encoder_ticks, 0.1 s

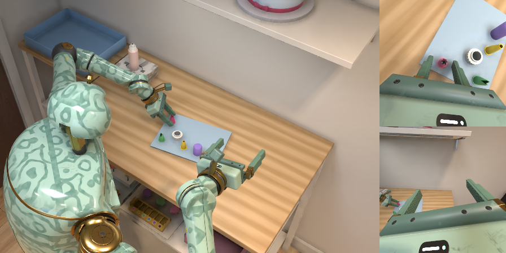R joints 86 59 -28 132 -130 73 2, 476 -178 463, 80 59 -11, 59 -76 26, 110. L joints 126 88 -140 121 -119 39 3, 466 371 28, 54 -27 -80, -44 -90 0, 47. Torso joints 286. Base. Camera 87 -813 1345, 24 63 -74, 94 -33 3
3022,2724,1727,3549,574,2878,2069,110,3487,3053,460,3420,691,2494,2079,47,286,0,0,2048

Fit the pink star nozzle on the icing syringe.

3022,2724,1727,3549,574,2878,2069,110,3487,3052,461,3419,693,2495,2078,19,286,0,0,2048
